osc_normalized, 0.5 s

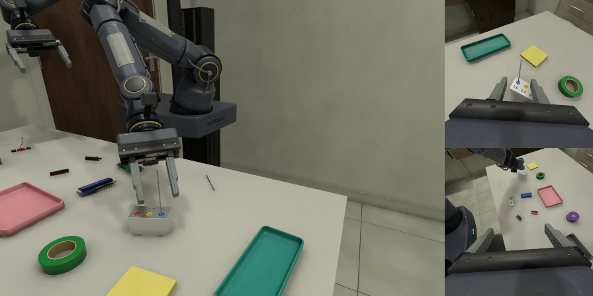R 437 -80 256, 8 73 -68, 99 -15 -5, 110. L 541 475 70, 44 64 -63, 82 -57 0, 50. Camera 811 799 322, -76 -52 -38, -57 83 0

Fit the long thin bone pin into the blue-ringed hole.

[-0.002, -0.001, 0.001, 0.000, 0.000, 0.000, -1.00, -0.174, -0.256, 0.433, 0.000, 0.000, 0.000, 0.10]
